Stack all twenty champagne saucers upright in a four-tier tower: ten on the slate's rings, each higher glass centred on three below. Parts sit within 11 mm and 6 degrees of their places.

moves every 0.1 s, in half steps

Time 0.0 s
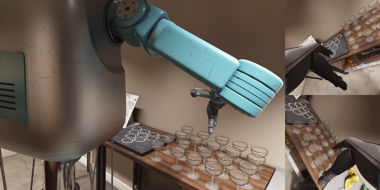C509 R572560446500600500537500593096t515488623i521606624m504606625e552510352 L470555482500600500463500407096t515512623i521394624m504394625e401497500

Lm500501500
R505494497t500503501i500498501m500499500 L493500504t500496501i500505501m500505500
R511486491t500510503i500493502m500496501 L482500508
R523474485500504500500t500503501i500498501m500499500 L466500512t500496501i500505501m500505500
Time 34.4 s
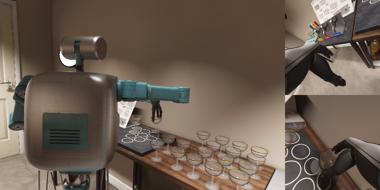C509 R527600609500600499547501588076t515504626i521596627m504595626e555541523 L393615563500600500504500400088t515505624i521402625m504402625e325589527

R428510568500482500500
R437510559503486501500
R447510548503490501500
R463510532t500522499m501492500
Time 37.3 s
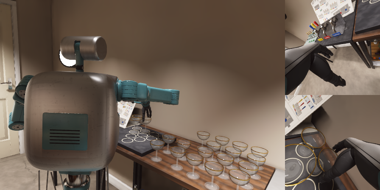C509 R512604623501600502539498592096t515491624i521605624m504603626e544547540 L393615563500600500504500400088t515505624i521402625m504402625e325589527

R569486484500508500500
R588490481500512500500e529480458
R600494478498516501500
R606496477498520501500
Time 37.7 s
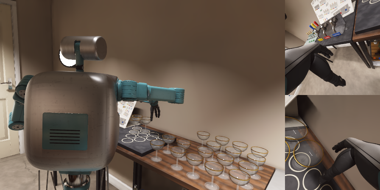C509 R527602620502600501545498589096t515490624i521603625m504603626e550544532 L393615563500600500504500400088t515505624i521402625m504402625e325588527

R605498475500522500500
R604498473500522500500
R602500470500524500500
R600500462500524500500
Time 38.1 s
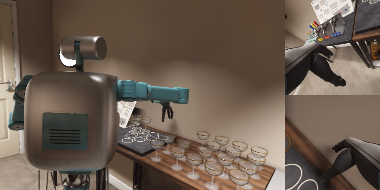C509 R552602614501600500561499580096t515490624i521603625m504603626e554542523 L393615563500600500504500400088t515505624i521402625m504402625e325588527

R596498455500526500500
R593498445498526501500
R590500440498526501500
R586500436500526500500
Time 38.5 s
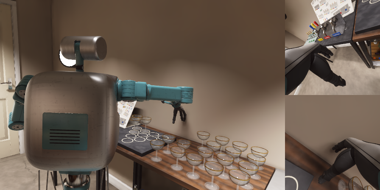C509 R570602604500600500573500569096t515490624i521603625m504603626e558539514 L393615563500600500504500400088t515505624i521402625m504402625e325588527

R580500430500524500500
R578500426500522500500
R576500423500522500500
R575502421500520500500
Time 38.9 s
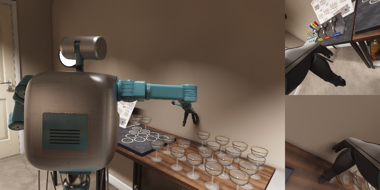C509 R589602587500600500585500553096t515490624i521603625m504603626e560535503 L393615563500600500504500400088t515505624i521402625m504402625e325588527

R573504422500518500500
R566506430500516500500e502490462
R554510442500512500500e501496469
R537514461
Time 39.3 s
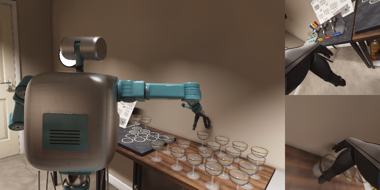C509 R603603572500600500590500543096t515490624i521603625m504603626e560533495 L393615563500600500504500400088t515505624i521402625m504402625e325589527

R523514476
R512512489
R503504498
hold
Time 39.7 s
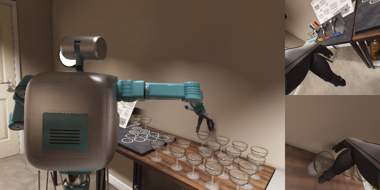C509 R606605569500600500591500542096t515490624i521603625m504603626e560533493 L393615563500600500504500400088t515505624i521402625m504402625e325589527

hold
R497512502499502498500t500501500i500498500m500499499
R495524503t500506502i500498501m500500499
R495528503t500503500m500499499
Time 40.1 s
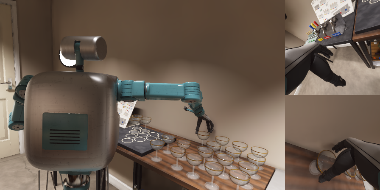C509 R606608570500600500591500542094t515494625i521602625m504603625e560533495 L393615563500600500504500400088t515505624i521402625m504402625e325589527

R498526501t500506500i500494500m500494500
R500520500t500509500i500488500m500488501
R500512500t500510500m500488501
Rt500504500i500504500m500495500
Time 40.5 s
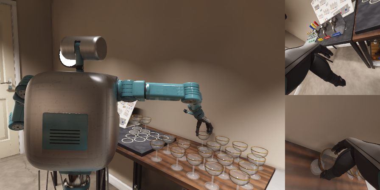C509 R606612570500600500591500542077t515501624i521593625m504593626e560534496 L393615563500600500504500400088t515505624i521402625m504402625e325589527

Rt500504500i500498500m500500499
Rt500513501i500489501m500496500
Rt500524500i500482500m500491500
Rt501528499i499482500m500490500
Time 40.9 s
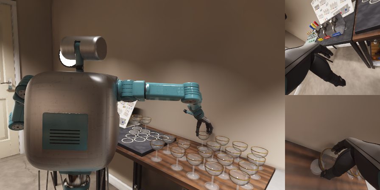C509 R606612570500600500591500542075t515503625i522592626m504592625e560534496 L393615563500600500504500400088t515505624i521402625m504402625e325589527

Ri499482500m500489499
R500498500t501527498
R497490502
R487480505m501490499
R466474512500498500500
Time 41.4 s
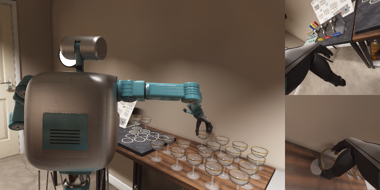C509 R605611570500600500591500542074t516503625i521592626m503592625e560534495 L393615563500600500504500400088t515505624i521402625m504402625e325589527

R444470518
R422470525
R406472532
R396476536
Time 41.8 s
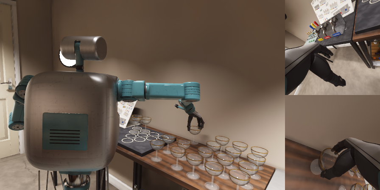C509 R589604575501600500591499542074t515503625i521592626m504592625e560533495 L393615563500600500504500400088t515505624i521402625m504402625e325589527

R394478536501498502500
R394482536
R394486536498498501500
R392490536498498501500
